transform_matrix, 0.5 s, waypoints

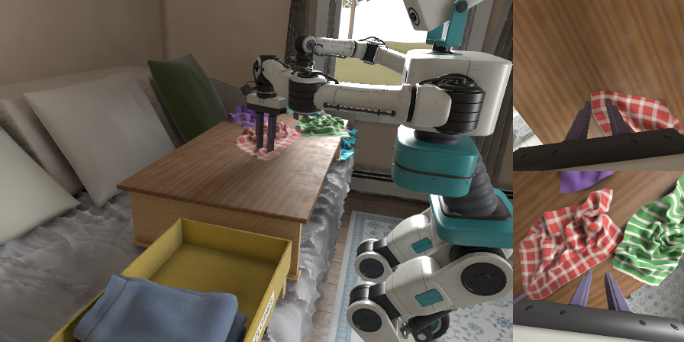R 476 -266 850, 0 1 -100, -73 -69 0, 30. L 536 -16 798, 0 0 -100, 93 -37 0, 35. Base. Camera 193 1060 1184, 30 -87 -39, -94 -33 2
right matrix: 0.685 -0.728 -0.002 0.476 -0.728 -0.685 0.009 -0.266 -0.008 -0.004 -1.000 0.850; gripper: 0.030
left matrix: 0.365 0.931 -0.002 0.536 0.931 -0.365 0.000 -0.016 -0.001 -0.002 -1.000 0.798; gripper: 0.035
base: 0.000 0.000 0.000

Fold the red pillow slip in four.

left matrix: 0.160 0.987 -0.003 0.535 0.987 -0.160 -0.001 -0.015 -0.001 -0.002 -1.000 0.798; gripper: 0.040
